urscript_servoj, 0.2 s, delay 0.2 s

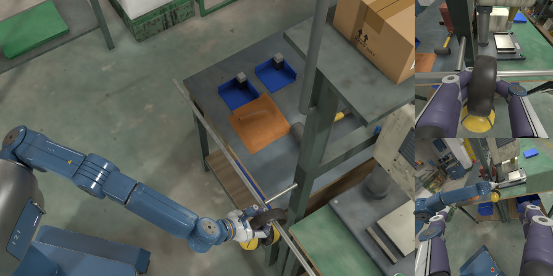R joints 172 25 92 41 -62 24, 576 -181 555, 39 82 -43, 76 -54 -35, 126, tips 0 -75 146, 12 74 147, -12 74 147. L joints 116 -15 44 125 48 -3, 838 198 299, 63 54 -55, 65 -76 0, 0, tips 0 3 143, 12 -3 144, -12 -3 145. Torso joints 744. Camera 878 -298 1635, -18 47 -87, 97 25 -7
servoj([3.0000, 0.4375, 1.5972, 0.7204, -1.0843, 0.4178]) # right
rq_move(0) # right
set_thumb([0.000, -0.075, 0.146]) # right
set_index([0.012, 0.074, 0.147]) # right
set_middle([-0.012, 0.074, 0.147]) # right
servoj([2.0213, -0.2698, 0.7631, 2.1791, 0.8426, -0.0562]) # left
rq_move(255) # left
set_thumb([0.000, 0.003, 0.143]) # left
set_index([0.012, -0.003, 0.144]) # left
set_middle([-0.012, -0.003, 0.145]) # left
set_torso([0.744])

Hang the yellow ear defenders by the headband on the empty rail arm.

servoj([3.0000, 0.4382, 1.5997, 0.7198, -1.0832, 0.4178]) # right
servoj([2.0221, -0.2543, 0.7288, 2.1707, 0.8683, -0.0772]) # left
set_thumb([0.000, -0.013, 0.133]) # left
set_index([0.012, 0.011, 0.137]) # left
set_middle([-0.012, 0.010, 0.137]) # left
